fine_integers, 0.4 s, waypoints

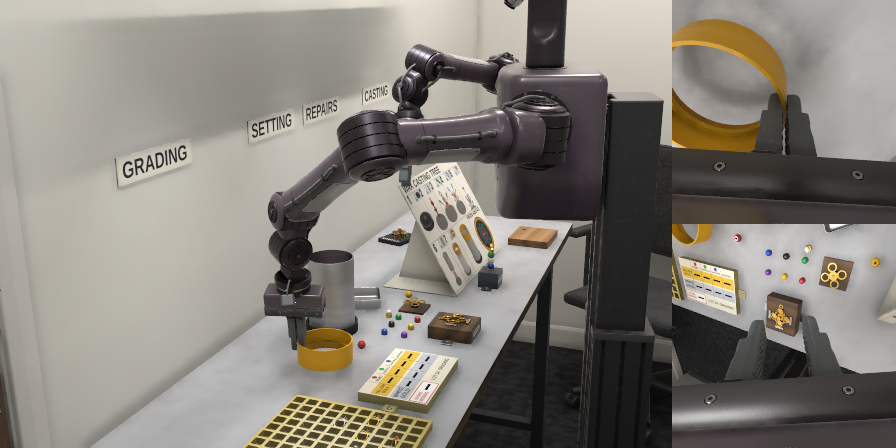R 342 -193 302, 0 45 -89, -3 -89 -45, 30. L 508 179 54, 1 -17 -98, 100 5 0, 2. Base. Camera 134 1566 696, 20 -94 -27, -98 -20 -2
34244,-19298,30219,-26768,378,24,3037,50752,17920,5410,20763,21786,-1833,242,0,0,0

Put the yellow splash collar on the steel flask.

34218,-19307,30229,-26767,378,16,3037,51846,12875,18839,20809,21740,-1837,0,4,6,3
